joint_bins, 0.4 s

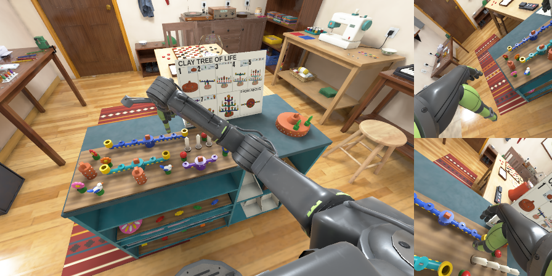R joints 63 4 -47 75 19 -93 47, 619 -24 116, 0 -1 -100, 100 -9 0, 58, tips 15 10 125, 24 83 125, 6 83 125, -10 40 66, -21 39 60. L joints 114 93 -83 123 87 -84 29, 377 399 265, 1 0 -100, -100 0 -1, 96, tips 15 12 123, 21 -106 124, 4 -106 125, -13 -107 122, -28 -104 102. Torso joints 345. Base. Camera 99 -22 536, 67 -21 -71, -30 -95 0

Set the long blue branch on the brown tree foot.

158 95 85 65 150 159 155 154 128 128 128 128 128 128 128 128 128 128 128 128 128 128 128 128 127 128 128 128 127 129 255 128 128 128 128 128 128 128 128 128 128 128 128 128 128 128 128 128 128 128
